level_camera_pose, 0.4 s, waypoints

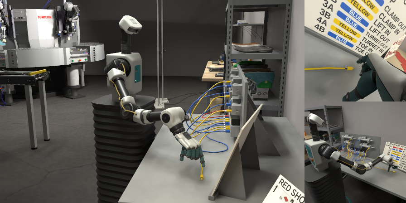R 169 583 1334, 3 100 -2, 75 -4 -66, 70, tips 16 -11 123, 15 106 124, 6 43 74, -10 40 66, -21 39 59. Base. Camera 651, 0 22 97, 100 1 0
R542646583503600498575496434070t500500500i500500500m500500500r500500500l500500500 B500500500

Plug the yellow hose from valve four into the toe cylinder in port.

R544644582496599486581495441045t500518494i500484499
